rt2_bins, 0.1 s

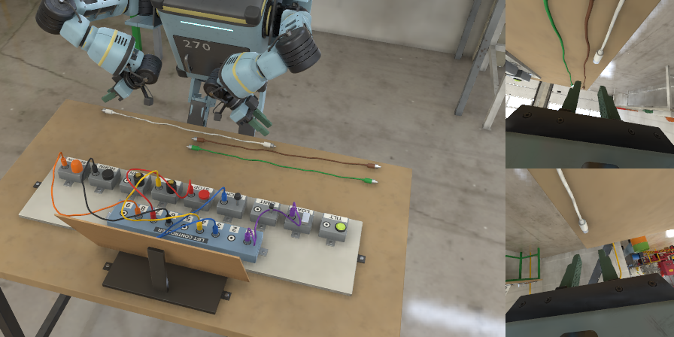R 316 -293 82, -2 -75 -66, 100 -3 0, 32. L 325 244 83, 0 76 -65, -100 -1 -1, 32. Base. Camera 1641 486 1234, -69 -15 -71, -25 97 4

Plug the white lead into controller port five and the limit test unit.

0 128 127 124 127 129 128 181 128 128 124 128 129 127 180 128 128 128
